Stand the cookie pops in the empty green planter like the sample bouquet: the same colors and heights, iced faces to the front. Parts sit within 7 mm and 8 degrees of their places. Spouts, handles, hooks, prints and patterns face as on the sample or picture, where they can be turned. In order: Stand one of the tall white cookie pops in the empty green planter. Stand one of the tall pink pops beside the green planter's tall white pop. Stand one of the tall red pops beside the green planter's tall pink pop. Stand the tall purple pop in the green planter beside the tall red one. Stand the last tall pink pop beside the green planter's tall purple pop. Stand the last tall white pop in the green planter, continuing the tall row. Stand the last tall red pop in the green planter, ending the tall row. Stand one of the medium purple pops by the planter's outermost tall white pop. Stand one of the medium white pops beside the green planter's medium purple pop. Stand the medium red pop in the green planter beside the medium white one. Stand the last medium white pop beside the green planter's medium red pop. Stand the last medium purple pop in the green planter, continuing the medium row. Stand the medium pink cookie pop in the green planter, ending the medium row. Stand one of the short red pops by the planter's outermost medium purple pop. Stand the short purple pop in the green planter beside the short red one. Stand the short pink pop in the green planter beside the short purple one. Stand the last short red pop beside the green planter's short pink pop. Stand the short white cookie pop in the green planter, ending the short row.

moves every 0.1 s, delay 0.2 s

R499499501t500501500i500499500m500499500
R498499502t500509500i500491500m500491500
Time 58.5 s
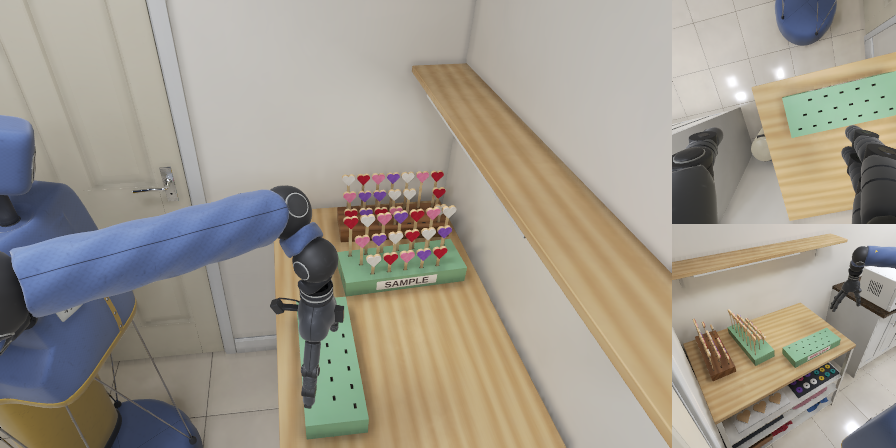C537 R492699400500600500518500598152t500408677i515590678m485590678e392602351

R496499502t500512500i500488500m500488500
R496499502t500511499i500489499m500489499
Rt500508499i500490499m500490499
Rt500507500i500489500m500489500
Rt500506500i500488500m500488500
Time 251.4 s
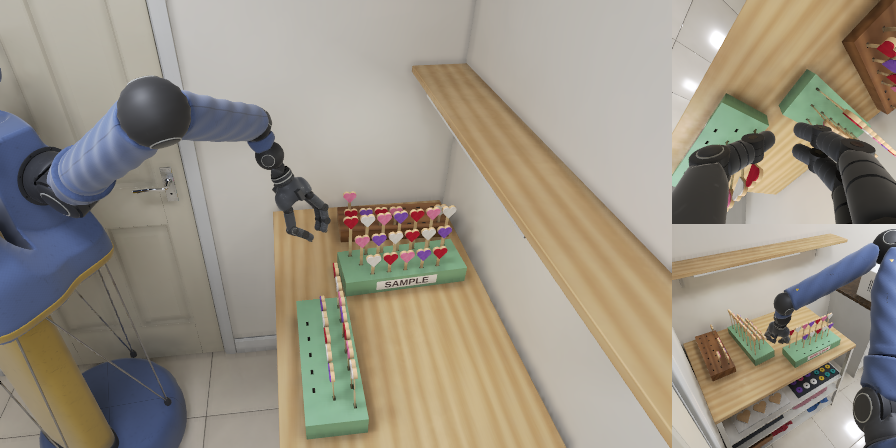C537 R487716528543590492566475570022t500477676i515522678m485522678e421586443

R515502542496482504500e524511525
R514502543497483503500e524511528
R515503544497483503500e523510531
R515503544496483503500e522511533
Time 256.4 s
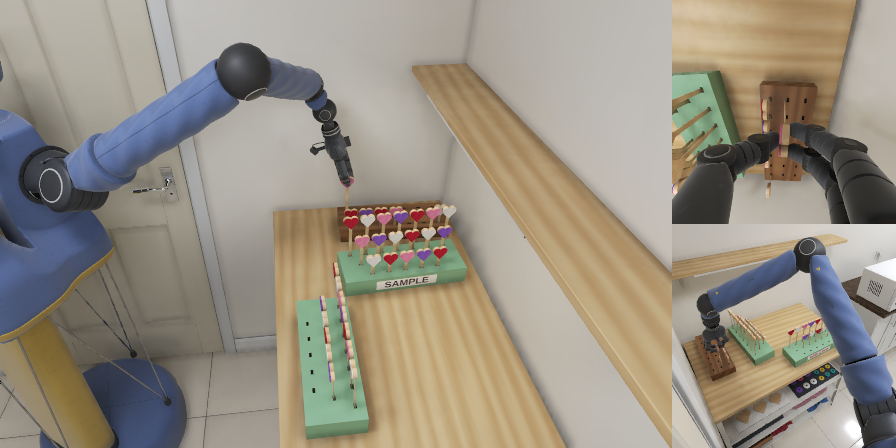C537 R510719602528596502496499600007t500484676i515514678m485514678e448591507

R474493456500515499500e496501466
R480497453501517499500e497505465
R485499452501518500500e498508465
R490499453500519500500e499510468
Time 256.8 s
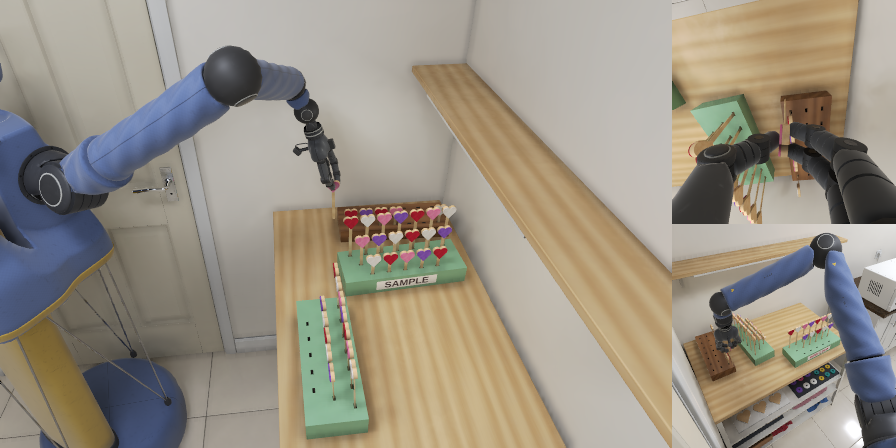C537 R498715587530595498514498599007t500484676i515514678m485514678e445589492

R491500456500519500500e493500477
R492500458500519500500e487488484
R493498458500519499500e489492482
R495497459500518499500e490496481
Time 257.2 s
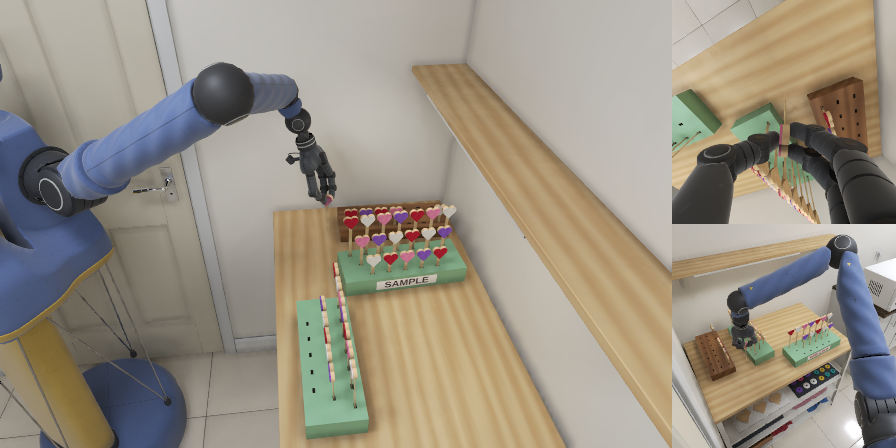C537 R493715566529595492541495591007t500484676i515514678m485514678e442591476

R496499459500518500500e486489487
R497499459500518500500e486489487
R496498460500518499500e490497481
R496499459501519499500e493504477
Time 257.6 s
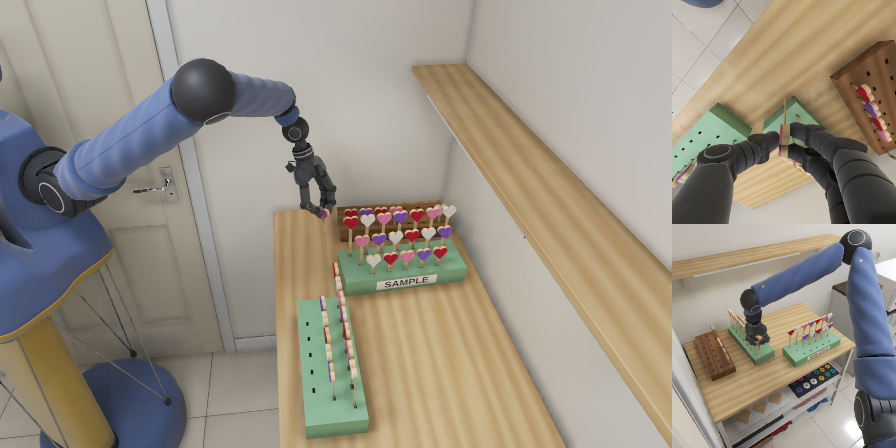C537 R491715548526595486564494576007t500484676i515514678m485514678e435586468

R498499458501519499500e492504476
R498499456500518499500
R497499454500518499500
R497499452500517499500
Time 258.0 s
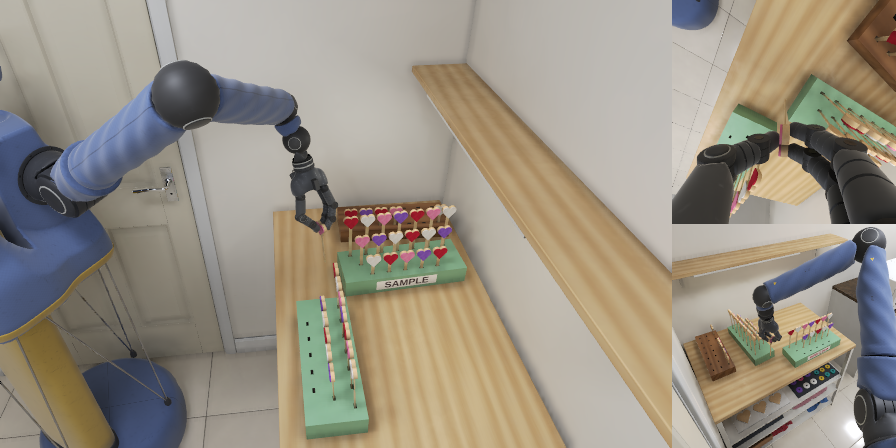C537 R490715530523595480583492555007t500484676i515514678m485514678e429585457

R497500450500517499500
R497501452500515499500e484500478
R498502456500512500500e485499481
R498502462500509500500
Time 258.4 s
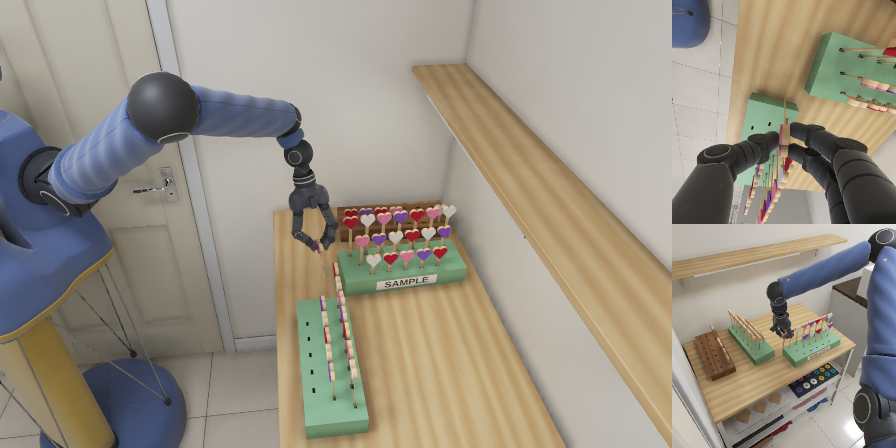C537 R489716511519595477593490534007t500484676i515514678m485514678e422585445

R498503469500508499500
R498504475500506499500
R499505481500504500500
R499505489
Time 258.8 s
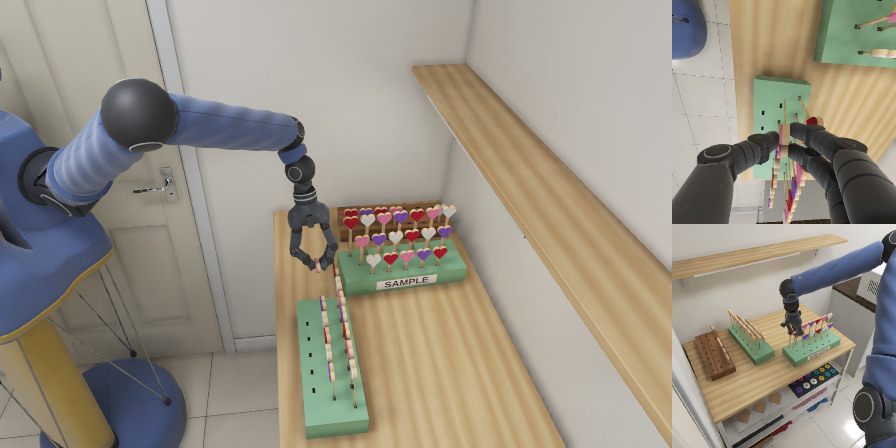C537 R489718493515596475598489518007t500485676i515514678m485514678e415585437

R498504495500501500500
R498502498
hold
hold
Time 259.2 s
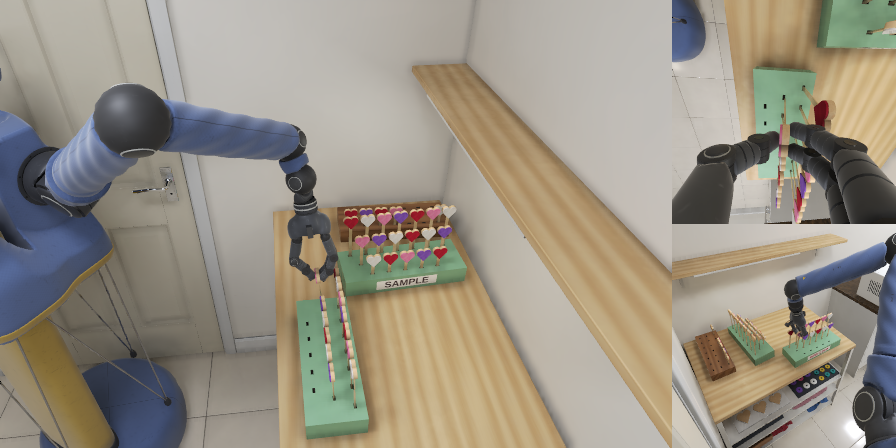C537 R489721485514596474599489512007t500485676i515514678m485514678e414586435

hold
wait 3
R498502501
R498506502
R498507501
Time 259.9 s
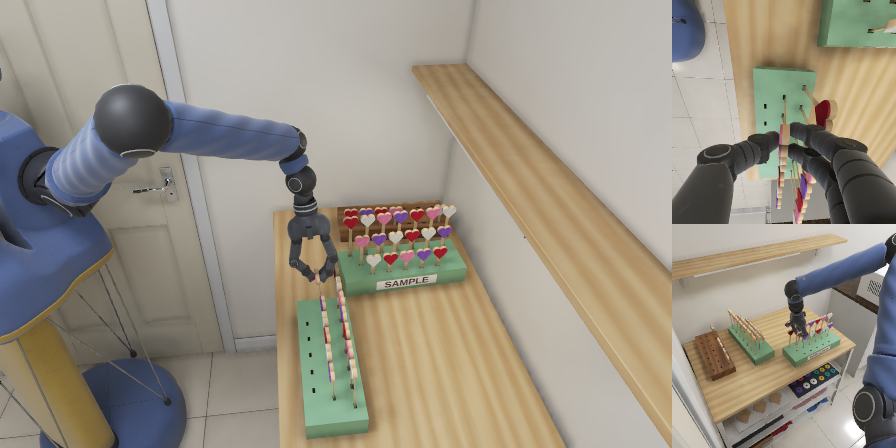C537 R489721485514596474599489512007t500485676i515514678m485514678e414586435

R499507500500500499500
R498507499500498494500
R498507499501496489500
R498507500502496487500
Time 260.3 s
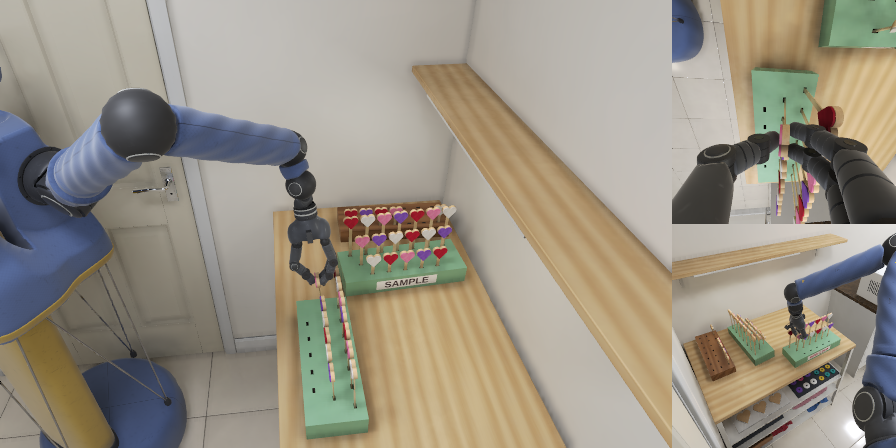C537 R489725486515595474598488512007t500485676i515514678m485514678e416588435

R500508500501496487500
R501510500501495489500
R501511501502496489500t500506498i500492497m500491496
R500511500501497490500
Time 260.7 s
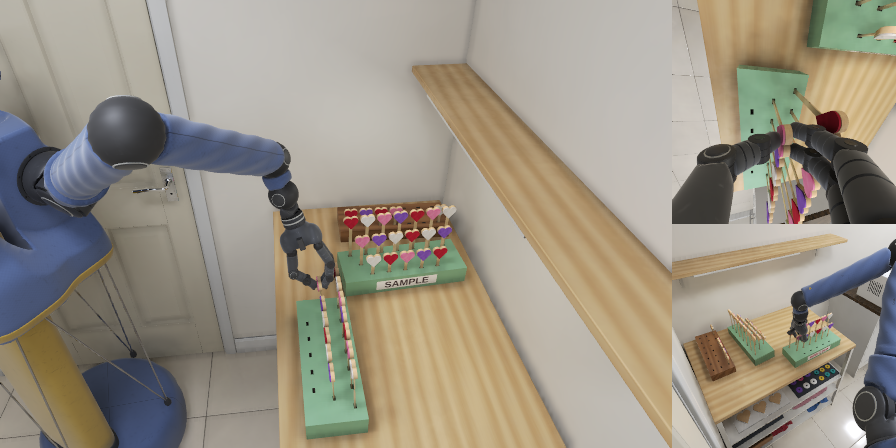C537 R490729485534591477594470518007t500486675i515515678m485515679e413589430

R499511500501498493500
R499506501501499496500
Rt500505499m500488496
hold
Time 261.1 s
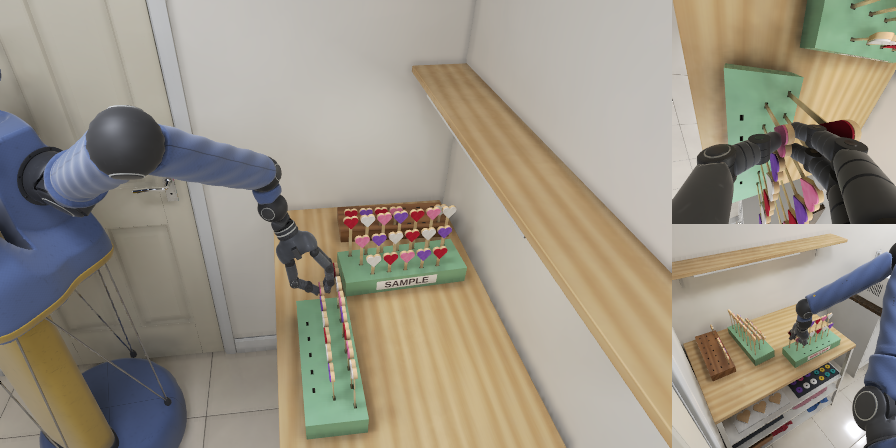C537 R491734485545587479589460521007t500486675i515516679m485516679e412592427

R499499500
Rt500504499i500493497m500491496
R499499500t500501500i500498499m500497499
R498498500t500499500i500501500m500501500
R498495500t500498500i500502500m500502500
R498490500t500497500i500503500m500503500
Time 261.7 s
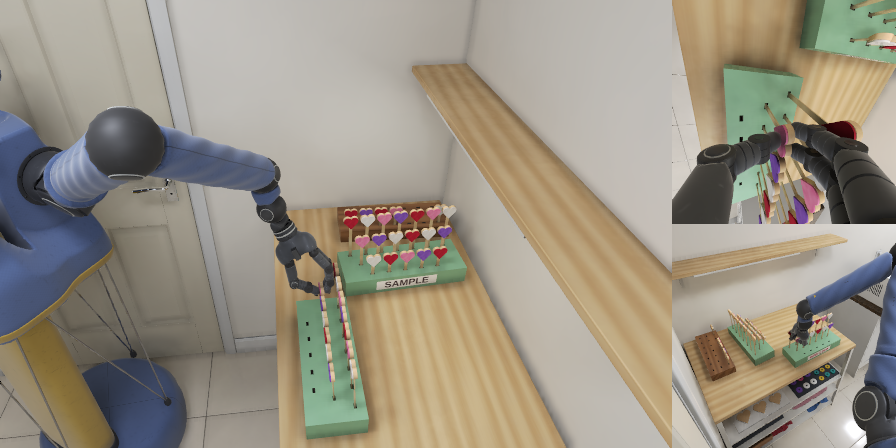C537 R490735485545587480588459522009t500485675i515516679m485517679e412592427

R499481500t500496500i500504500m500504500
R498474502
R495477511499497500500t500497501i500503500m500503499
R492484522498494501500t500497501m500501499
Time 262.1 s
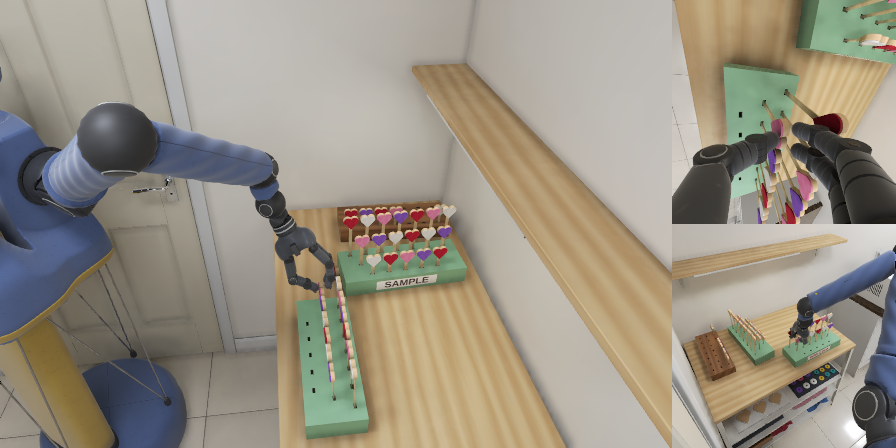C537 R491729486546587480588458522017t500482675i515520679m485521680e410590426

R489490535498492502500t500497501i500500499m500500499e513497515
R487492544497489503500i500500499
R487494549496486503500
R489495550496484503500t500499500
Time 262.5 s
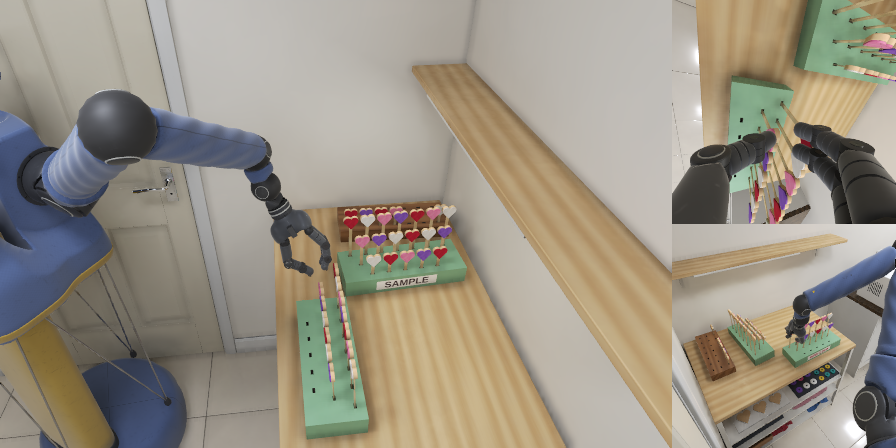C537 R487723497546587482586461531021t500478676i515522678m485522679e410586430

R493497548496483503500
R497499545496482504500
R502501542496482504500
R506502539496483504500e523511520
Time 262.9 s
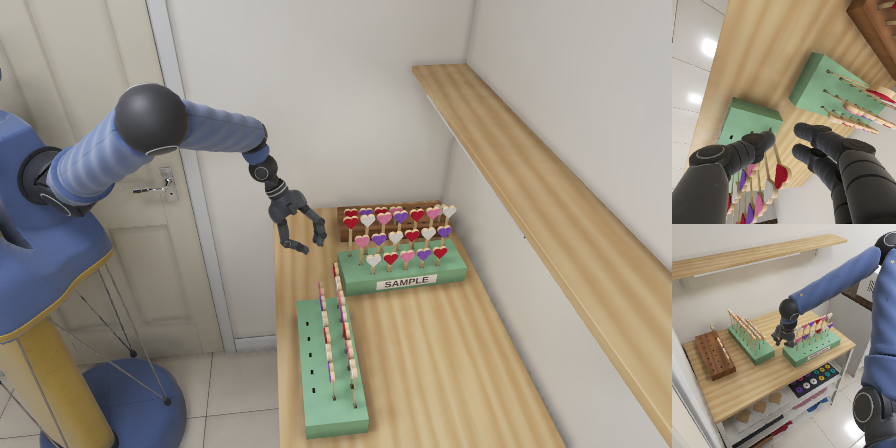C537 R483722519545588487578468554022t500477676i515522678m485522678e420588440

R510502537496483503500
R512504535496482503500
R515505533496482503500
R516505533496483503500
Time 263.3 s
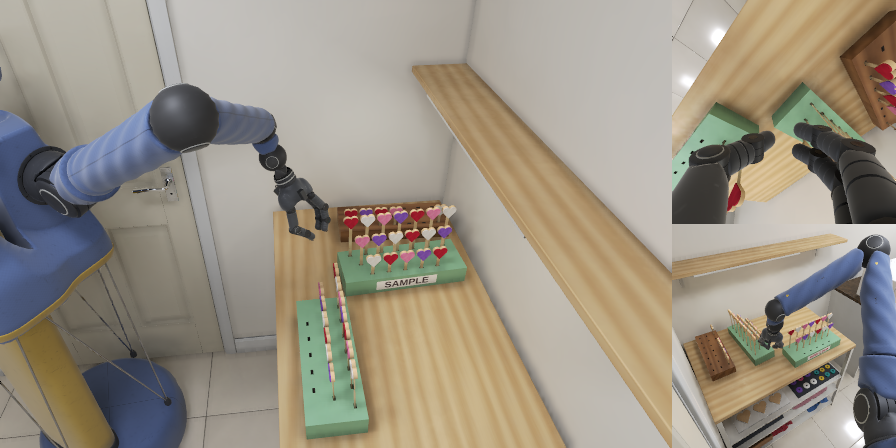C537 R487723537542590493562477575022t500477676i515522678m485522678e431592450

R516505533496483503500e519513521
R516505534496483503500e517511523
R517505536496482504500e517510526
R518505537496482503500e518512527
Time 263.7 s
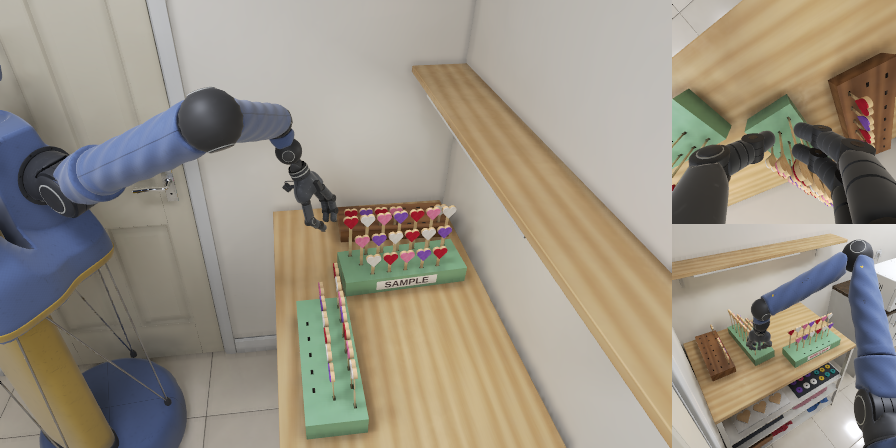C537 R494726550539592496544485589022t500477676i515522678m485522678e439597459

R518506536497484503500e520517525
R517507535497485503500
R517507535498486502500
R517506536498488502500
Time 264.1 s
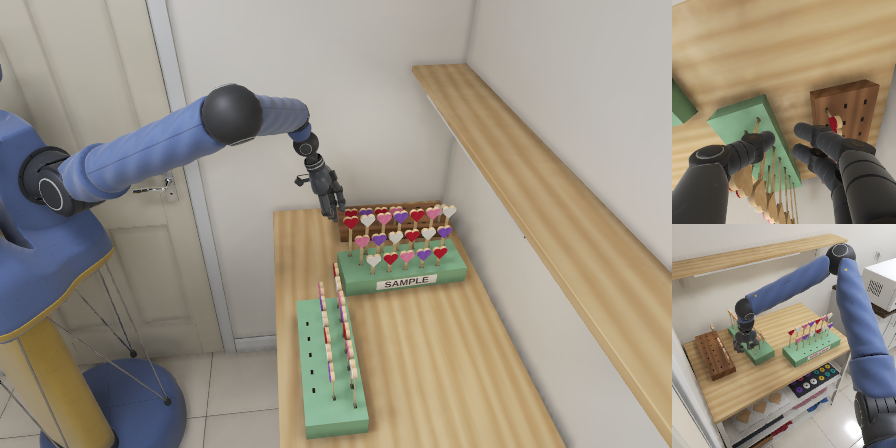C537 R503730568533594499518494598022t500477676i515522678m485522678e447601473

R516506534498489502500
R514506530498491501500
R512506525499493501500
R509505519500495501500
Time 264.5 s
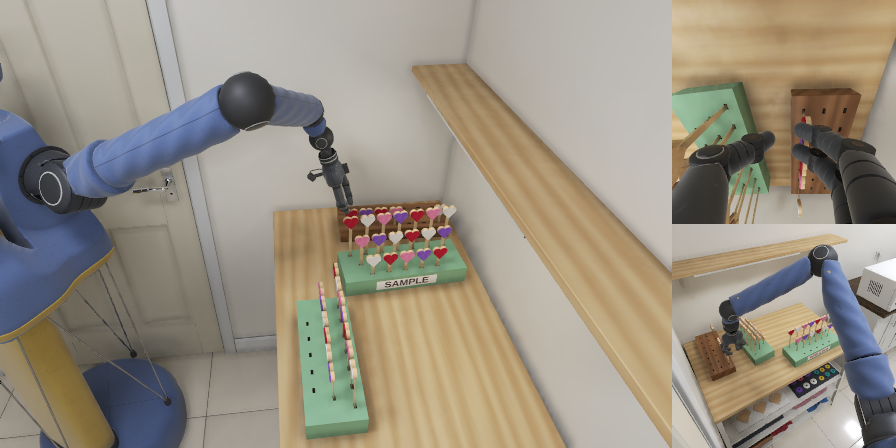C537 R511734584529596500500500600022t500477676i515522678m485522678e452601490

R505504513501496500500
R503503507
R501501504500499500500
hold
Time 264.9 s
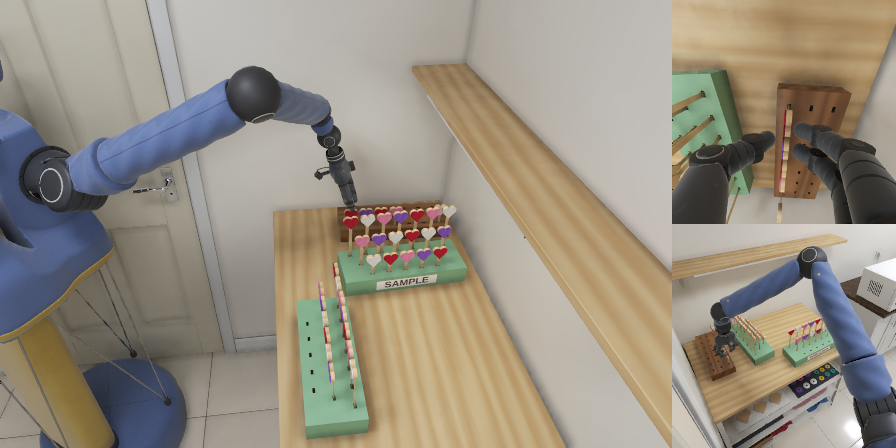C537 R515737592528596502492501600022t500477676i515522678m485522678e453602500

hold
R498498499
hold
hold
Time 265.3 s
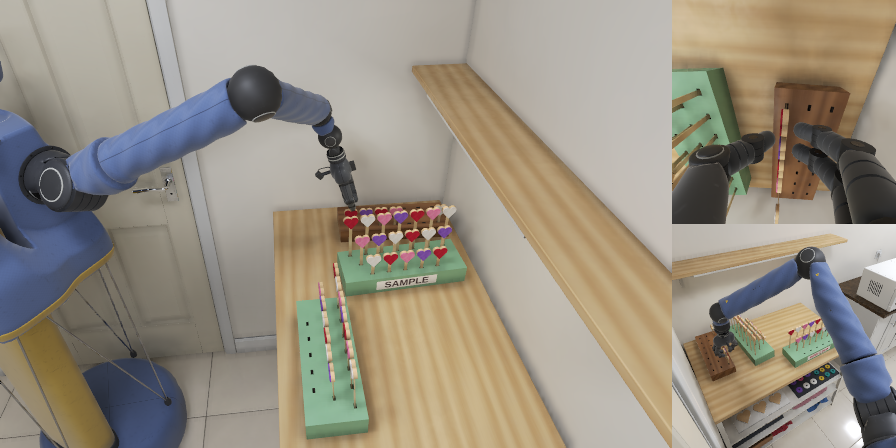C537 R515738593528596501492501600022t500477676i515522678m485522678e454602502

R498505500501500500500
R497512500
R498517499
R499518499t500504500i500496500m500495499
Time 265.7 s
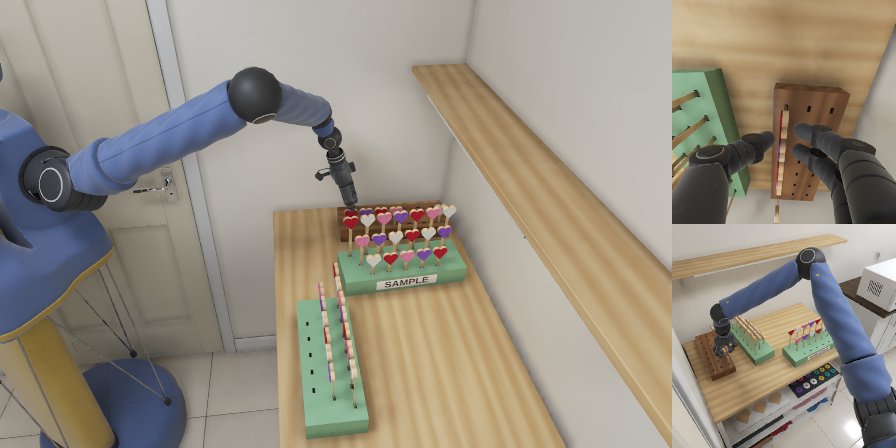C537 R515740593528596502492500600022t500477676i515522678m485522678e454603502

R498514499t500505500i500495500m500494499
R498506500m500494500
Rt500505500i500495500m500495500
Rt500505500i500495500m500496500
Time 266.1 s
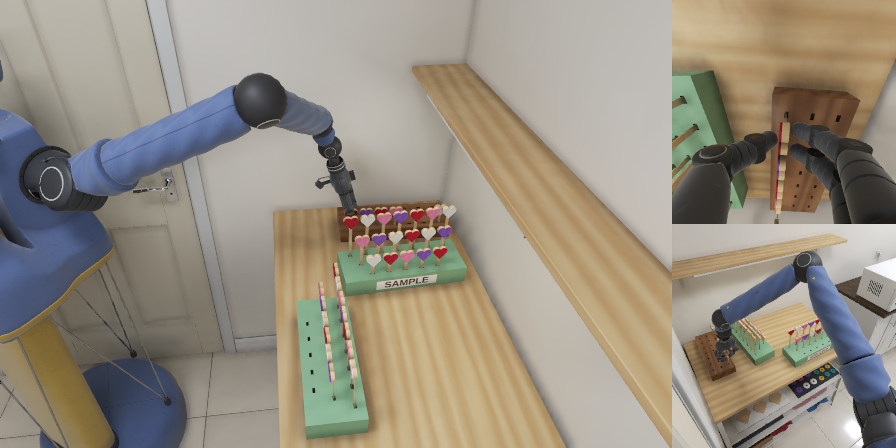C537 R515747592528596502492500600016t500480676i515519678m485519678e456606503

Rt500505500i500495500m500495500
Rt500502499i500499499m500498499
Rt500504497i500497498m500496498
Rt500508496i500494497m500494497
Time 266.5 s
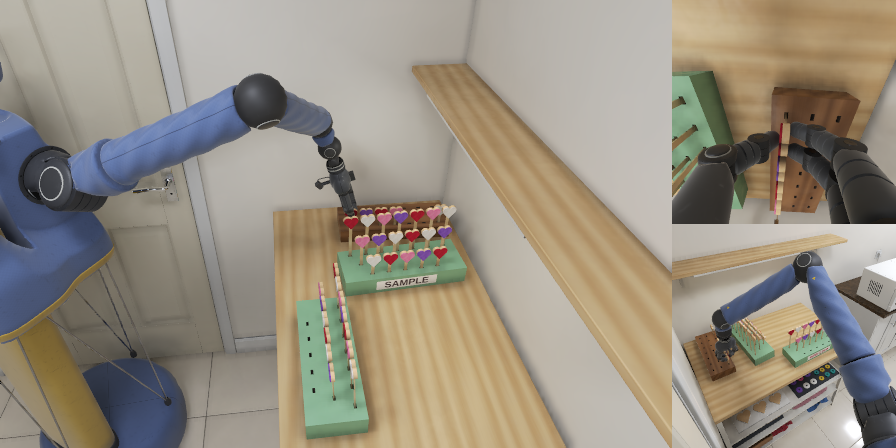C537 R515747593528596502492500600009t500484677i515515679m485515679e456607503

hold
R498494500t500508497m500494498
R498490500
R498484500
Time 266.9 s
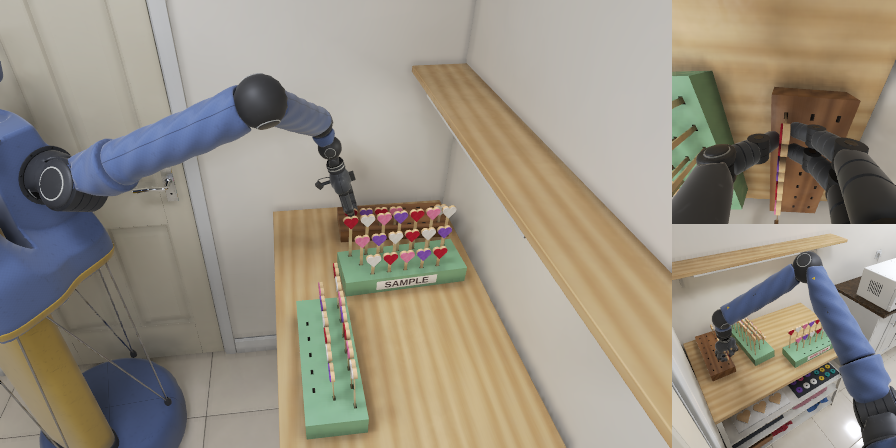C537 R515747593528596502492500600008t500484676i515515678m485514678e456607503

R499478499e496492499
R499472499e494489498
R497469498e494489496
R494475490500502500500e495494488
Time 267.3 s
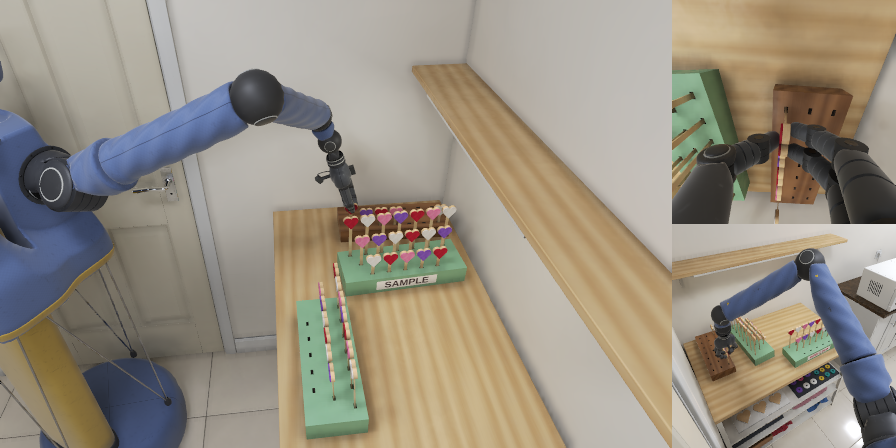C537 R515740592528596502492500600008t500484676i515515678m485514678e454604502

R490484479500503500500e497499479
R485491466500504500500e497503467
R481492458500506500500
R480494455500507499500e492500462
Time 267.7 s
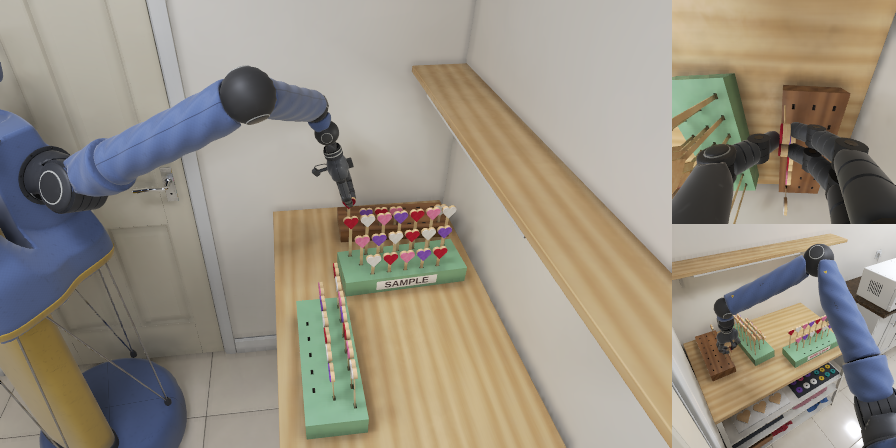C537 R512731586528596502495499600008t500484676i515515678m485514678e451600495

R480494456500508499500e489497465
R480495457500509500500e489500465
R480496456499509500500e489503465
R481496456499510500500e488501466
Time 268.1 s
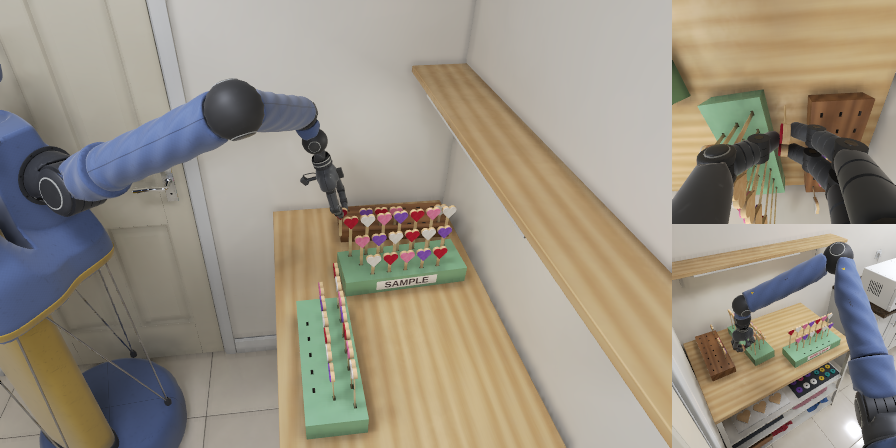C537 R504729567529596500506498600008t500484676i515515678m485514678e447599476

R481496456500511500500e486499468
R480496455500512500500e483496469
R479496453500514500500e481494471
R479496452500515500500e479491473
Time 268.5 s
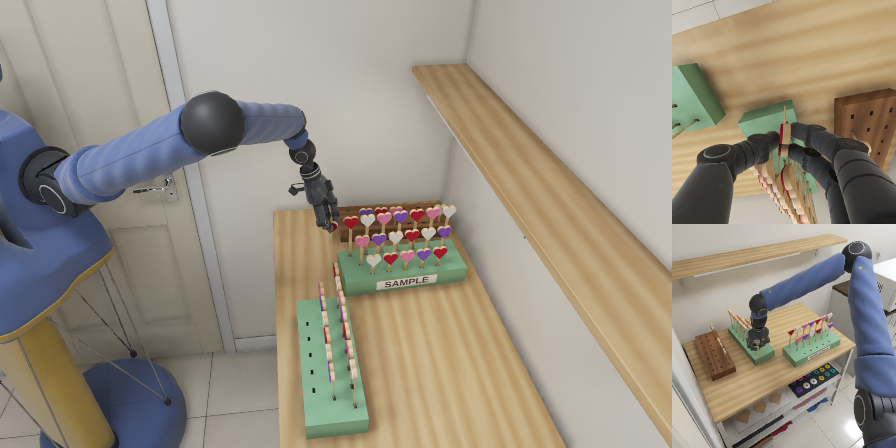C537 R496728547529596497521497598008t500484676i515515678m485514678e440599459

R479495452500516500500
R480496452500517500500
R480496451500517500500
R481496451500518500500
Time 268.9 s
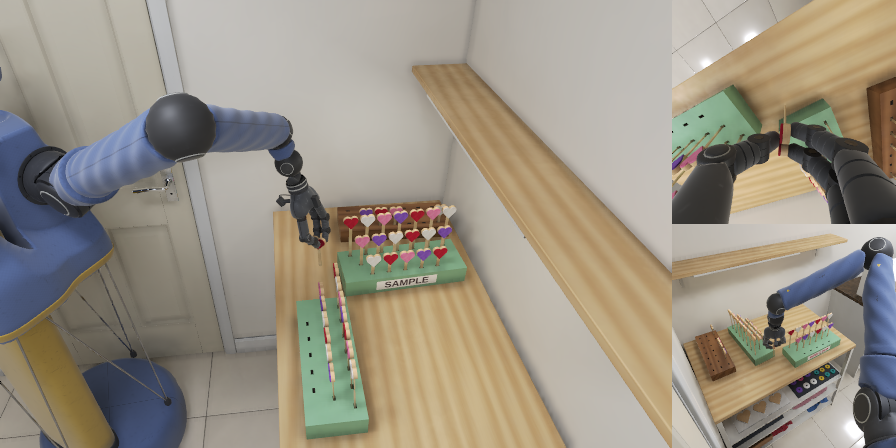C537 R487727526528596492543495590008t500484676i515515678m485514678e430594446

R482496452500518499500
R485496451500518499500
R491496450500518500500e474490483
R495498449500518500500e476492484
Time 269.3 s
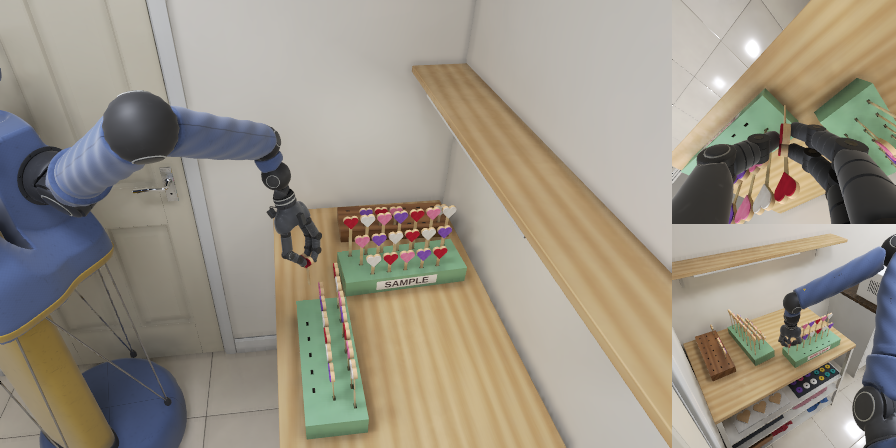C537 R480726504527595485565494576008t500484676i515515678m485514678e417589435

R498498449500517500500e478495484
R501498449501517500500e479497484
R503498449501516499500
R503499449500515499500
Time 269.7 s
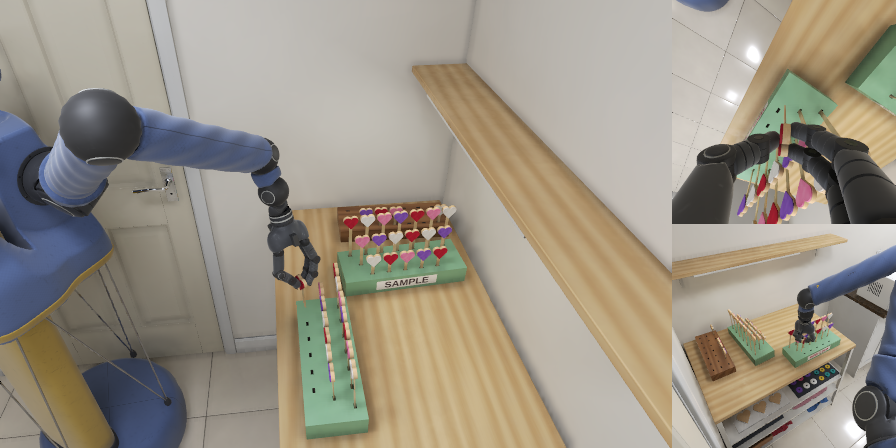C537 R478726481522596480583492556008t500484676i515515678m485514678e405584427

R504499449500515499500
R505500450500514499500
R506500449500512499500
R506500452500510500500
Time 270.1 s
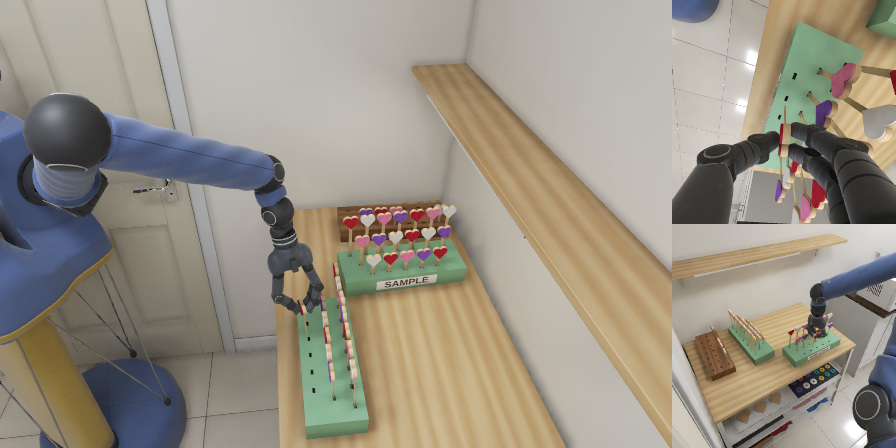C537 R480726458518596477593491534008t500484676i515515678m485514678e395584420

R505501455500509500500
R504502460499508499500
R504503466499506499500
R503504473500505499500
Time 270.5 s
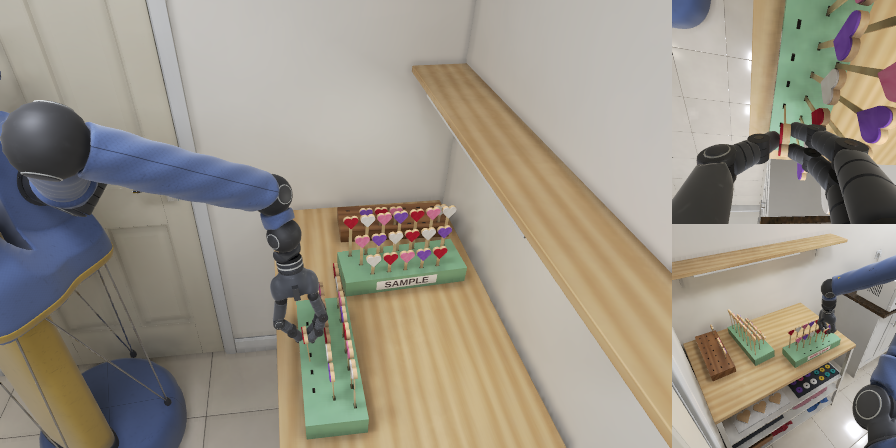C537 R483727437514596475598490520008t500484676i515515678m485514678e389584415

R502505480500504500500
R501505486499503500500
R501505493
R500504497
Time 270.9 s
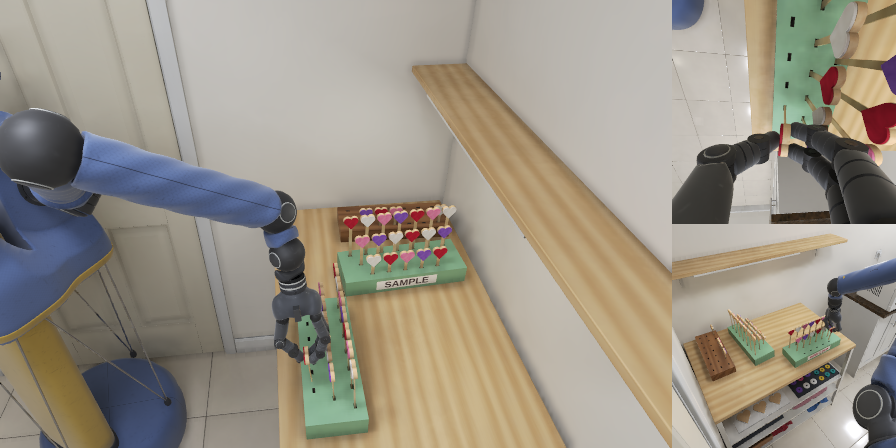C537 R484730426513596475599490513008t500484676i515515678m485514678e387586412

hold
hold
hold
hold
hold
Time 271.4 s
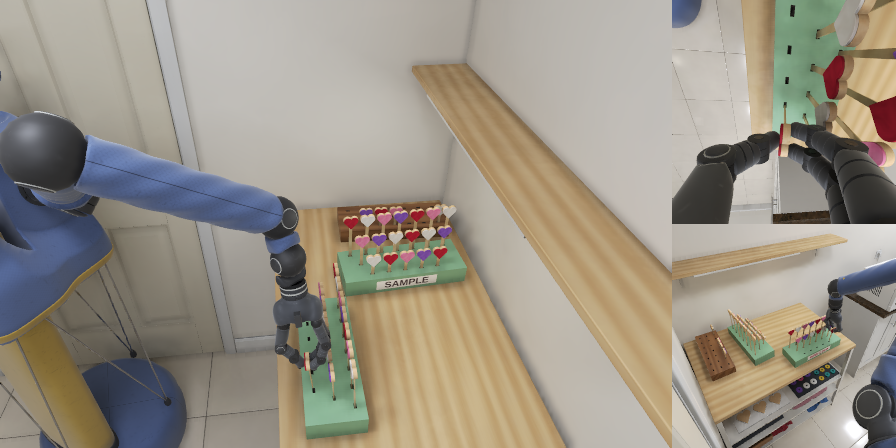C537 R484732423513596474599490512008t500484676i515515678m485514678e388587412

R500499502
R501499503
hold
R499498501
hold
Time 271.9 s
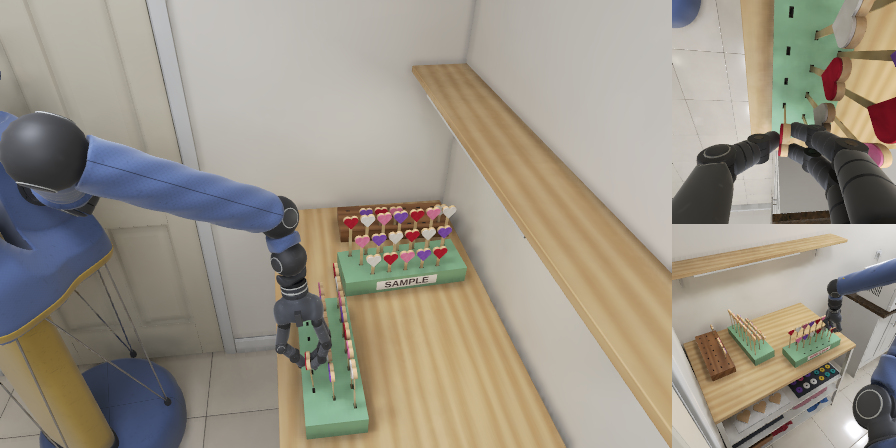C537 R485732424513596474599490512008t500484676i515515678m485514678e389587412

hold
hold
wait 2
R500502499
R500506497
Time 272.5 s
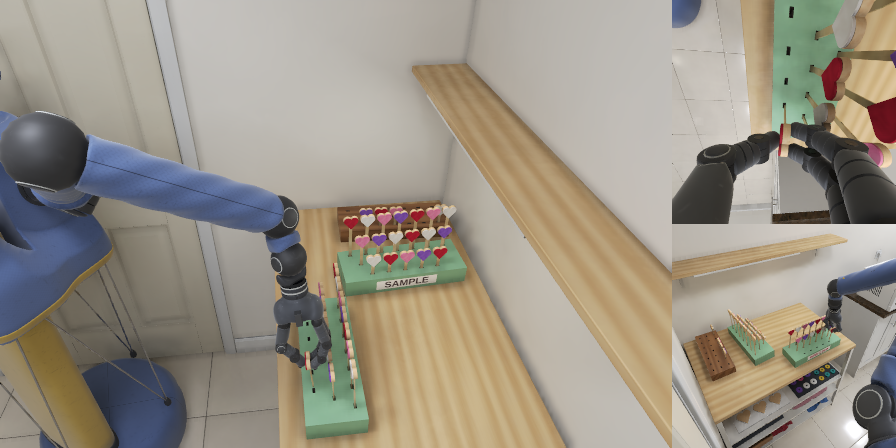C537 R485732424513596474599490512008t500484676i515515678m485514678e389587412

R500507498
R499507500501500499500
R498508501501498494500
R498508501501496489500
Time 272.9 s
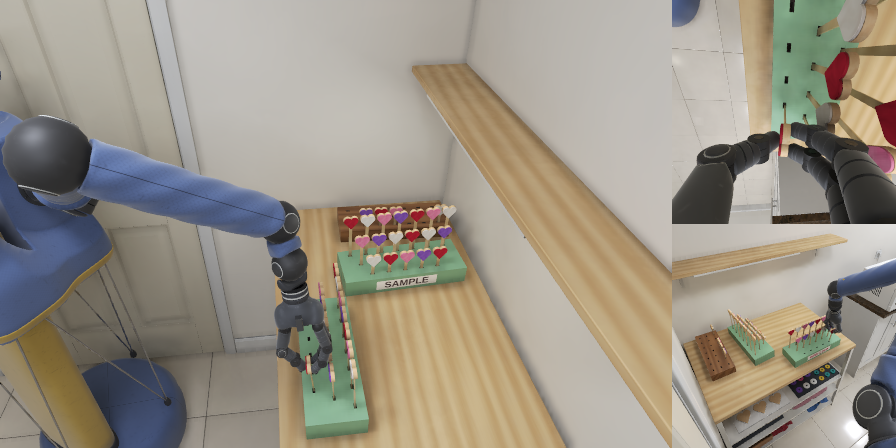C537 R485734423513596474599490512008t500484676i515515678m485514678e389589412

R498507502501496487500
R499508502501496487500t500506498i500494498m500493497
R500510502501495488500
R501511501501496489500
